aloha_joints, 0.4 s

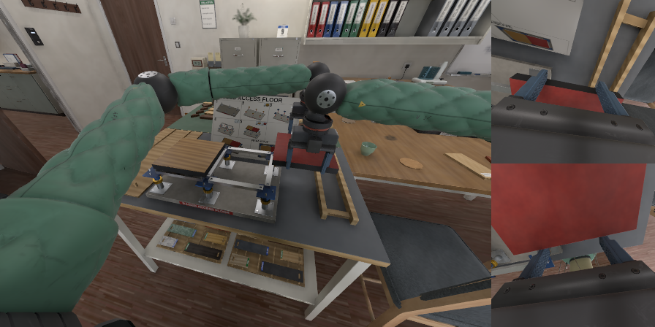R joints 102 41 -86 127 -76 94 -92, 570 -78 145, -2 0 -100, -3 -100 0, 90. L joints 102 19 -91 91 99 -92 -109, 788 -82 146, 3 0 -100, -2 -100 0, 90. Torso joints 519. Base. Camera 150 16 452, 78 17 -60, 21 -98 0
[1.773, 0.334, -1.587, 1.592, 1.727, -1.600, -1.906, 0.81, 1.774, 0.716, -1.508, 2.210, -1.324, 1.641, -1.609, 0.82, 0.519, 0.000, 0.000, 0.000]

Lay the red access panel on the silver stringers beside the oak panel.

[1.778, 0.506, -1.580, 1.768, 1.753, -1.622, -1.904, 0.81, 1.788, 0.535, -1.506, 2.186, -1.328, 1.606, -1.453, 0.82, 0.519, 0.000, 0.000, 0.000]
